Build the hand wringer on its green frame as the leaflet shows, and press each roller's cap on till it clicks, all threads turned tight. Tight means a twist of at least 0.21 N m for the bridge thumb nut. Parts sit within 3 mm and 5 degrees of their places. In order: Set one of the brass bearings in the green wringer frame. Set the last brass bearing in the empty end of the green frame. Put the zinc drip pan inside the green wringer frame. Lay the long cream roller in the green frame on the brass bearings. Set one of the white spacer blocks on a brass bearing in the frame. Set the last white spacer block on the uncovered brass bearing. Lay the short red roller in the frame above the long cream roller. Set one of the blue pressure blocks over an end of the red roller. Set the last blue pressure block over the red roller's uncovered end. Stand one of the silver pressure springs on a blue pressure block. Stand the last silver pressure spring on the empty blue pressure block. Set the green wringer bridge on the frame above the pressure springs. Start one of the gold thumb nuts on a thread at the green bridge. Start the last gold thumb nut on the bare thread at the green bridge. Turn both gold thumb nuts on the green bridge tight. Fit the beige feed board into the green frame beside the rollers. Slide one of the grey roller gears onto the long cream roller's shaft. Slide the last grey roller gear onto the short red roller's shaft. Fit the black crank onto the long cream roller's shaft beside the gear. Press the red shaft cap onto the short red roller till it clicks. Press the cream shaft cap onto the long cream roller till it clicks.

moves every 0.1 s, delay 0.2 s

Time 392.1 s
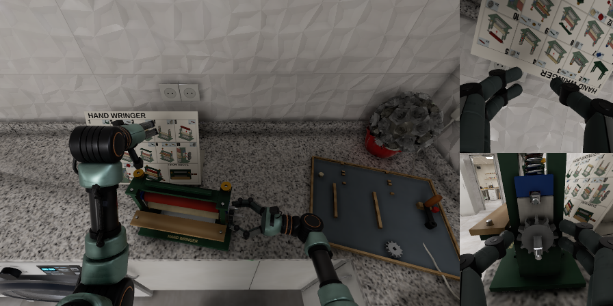C548 R504663330402500519519501598055t500464645i512535647m488535646e561632245 L435609369492562578406522473034t500526645i512475647m488475647e438628267 E500549

R522497496
R538498498496499497500
R549499502492498493500
R554501508488498489500
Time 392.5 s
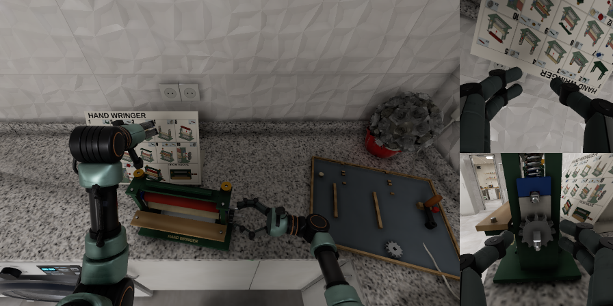C548 R513662329402502518518503598055t500463645i512535647m488535646e568632244 L435609369492562578406522473034t500526645i512475647m488475647e438628267 E500549

R555503511485498486500
R555503510484499485500
R556502506484501484500
R557501501485503484500
